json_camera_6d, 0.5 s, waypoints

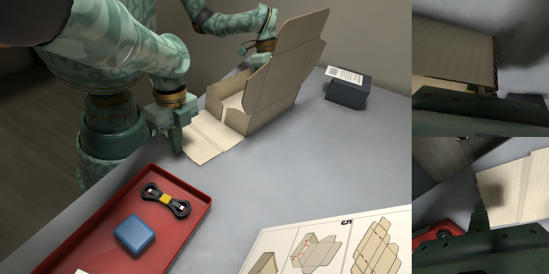R -69 23 587, 3 82 57, 72 -42 55, 0. L 217 -157 805, 23 89 39, 72 -43 55, 9. Base. Camera 1263, 10 -72 -69
{"right": {"position": [-0.069, 0.023, 0.587], "rotation": [-0.691, -0.396, 0.605, 0.722, -0.416, 0.553], "gripper": 0.000}, "left": {"position": [0.217, -0.157, 0.805], "rotation": [-0.653, -0.155, 0.741, 0.720, -0.428, 0.546], "gripper": 0.009}, "base": [0.000, 0.000, 0.000]}

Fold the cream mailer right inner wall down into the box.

{"right": {"position": [-0.057, -0.001, 0.573], "rotation": [-0.691, -0.397, 0.605, 0.722, -0.419, 0.550], "gripper": 0.000}, "left": {"position": [0.218, -0.149, 0.814], "rotation": [-0.642, -0.126, 0.756, 0.722, -0.429, 0.543], "gripper": 0.000}, "base": [0.000, 0.000, 0.000]}
